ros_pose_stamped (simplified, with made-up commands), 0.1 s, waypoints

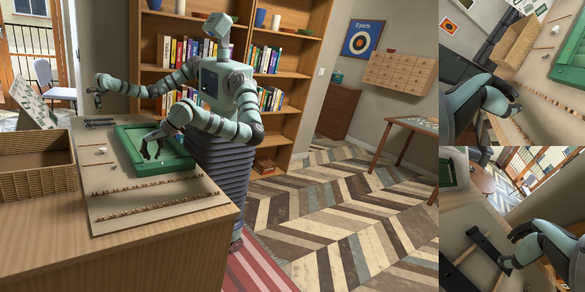R 589 -377 96, -1 1 -100, 6 -100 -1, 38, tips 13 14 104, 20 64 105, 5 65 105. L 521 401 162, -1 0 -100, -94 34 1, 12, tips 12 -27 104, 20 -51 105, 6 -52 105. Base. Camera 786 1204 600, -51 -76 -40, -85 50 13
right_pose: {position: {x: 0.5895, y: -0.3766, z: 0.0963}, orientation: {x: -1.000, y: -0.030, z: 0.005, w: 0.006}}
right_gripper: {position: 0.0379}
right_thumb: {thumb_x: 0.0129, thumb_y: 0.0140, thumb_z: 0.1042}
right_index: {index_x: 0.0197, index_y: 0.0645, index_z: 0.1051}
right_middle: {middle_x: 0.0054, middle_y: 0.0645, middle_z: 0.1051}
left_pose: {position: {x: 0.5214, y: 0.4007, z: 0.1625}, orientation: {x: 0.573, y: -0.819, z: -0.003, w: 0.001}}
left_gripper: {position: 0.0121}
left_thumb: {thumb_x: 0.0125, thumb_y: -0.0270, thumb_z: 0.1042}
left_index: {index_x: 0.0197, index_y: -0.0514, index_z: 0.1049}
left_middle: {middle_x: 0.0056, middle_y: -0.0518, middle_z: 0.1051}
base: {forward: 0.0000, left: 0.0000, turn_left: 0.000}

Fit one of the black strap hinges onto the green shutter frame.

right_pose: {position: {x: 0.5958, y: -0.3839, z: 0.0838}, orientation: {x: -1.000, y: -0.006, z: 0.001, w: 0.005}}
right_thumb: {thumb_x: 0.0130, thumb_y: 0.0138, thumb_z: 0.1042}
right_index: {index_x: 0.0194, index_y: 0.0639, index_z: 0.1051}
right_middle: {middle_x: 0.0054, middle_y: 0.0650, middle_z: 0.1050}
left_pose: {position: {x: 0.5216, y: 0.4005, z: 0.1625}, orientation: {x: 0.572, y: -0.820, z: -0.001, w: 0.000}}
left_gripper: {position: 0.0123}
left_thumb: {thumb_x: 0.0126, thumb_y: -0.0273, thumb_z: 0.1042}
left_index: {index_x: 0.0198, index_y: -0.0515, index_z: 0.1049}
left_middle: {middle_x: 0.0053, middle_y: -0.0528, middle_z: 0.1053}
base: {forward: 0.0001, left: 0.0000, turn_left: 0.000}
